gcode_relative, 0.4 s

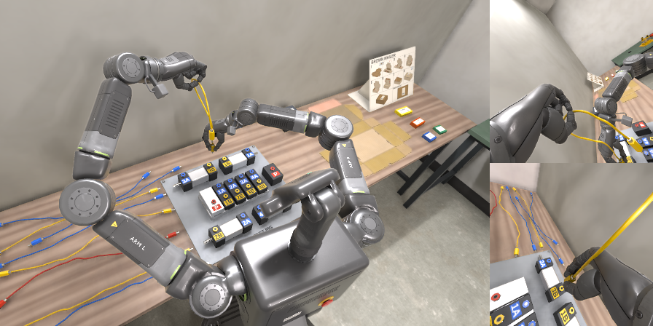R 562 30 1029, -8 13 -99, 68 73 4, 7, tips 15 34 124, 23 53 125, 7 58 126, -10 43 56, -22 42 51. L 516 94 1360, 18 -51 -84, -28 79 -54, 0, tips 17 -44 106, 18 -59 108, 6 -45 63, -10 -43 56, -22 -42 51. Base. Camera -171 291 1863, 56 -32 -76, -39 -92 10

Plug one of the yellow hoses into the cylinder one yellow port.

T1 G91 G1 X42.2 Y-59.8 Z-47.6 A-0.7 B-1.7 C-2.5 S0.0
T1 M100 (middle) -0.3 -1.0 -0.9
T2 G91 G1 X41.5 Y-47.3 Z-52.0 A1.6 B0.7 C5.4 S0.0
